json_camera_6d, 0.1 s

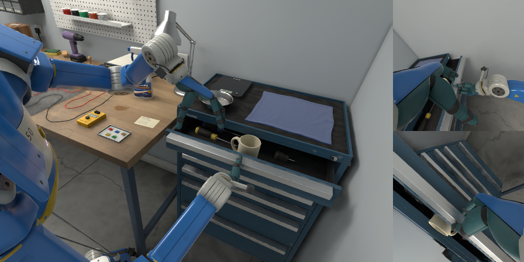R 152 102 783, 43 -70 56, 7 65 76, 0, tips 14 37 123, 17 51 123, 4 51 124. L 11 -18 632, 0 96 27, -99 3 -13, 96, tips 15 13 122, 21 -105 124, 4 -106 125. Camera 591, 5 -81 -58
{"right": {"position": [0.152, 0.102, 0.783], "rotation": [0.899, 0.283, -0.333, 0.075, 0.651, 0.755], "gripper": 0.000, "thumb": [0.014, 0.037, 0.123], "index": [0.017, 0.051, 0.123], "middle": [0.004, 0.051, 0.124]}, "left": {"position": [0.011, -0.018, 0.632], "rotation": [0.137, 0.265, -0.954, -0.991, 0.035, -0.133], "gripper": 0.096, "thumb": [0.015, 0.013, 0.122], "index": [0.021, -0.105, 0.124], "middle": [0.004, -0.106, 0.125]}}

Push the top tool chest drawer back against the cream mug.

{"right": {"position": [0.150, 0.107, 0.784], "rotation": [0.900, 0.283, -0.332, 0.069, 0.659, 0.749], "gripper": 0.000, "thumb": [0.014, 0.038, 0.122], "index": [0.018, 0.050, 0.123], "middle": [0.004, 0.052, 0.124]}, "left": {"position": [0.012, -0.018, 0.634], "rotation": [0.138, 0.264, -0.955, -0.990, 0.034, -0.134], "gripper": 0.096, "thumb": [0.015, 0.013, 0.122], "index": [0.021, -0.105, 0.124], "middle": [0.004, -0.107, 0.125]}}
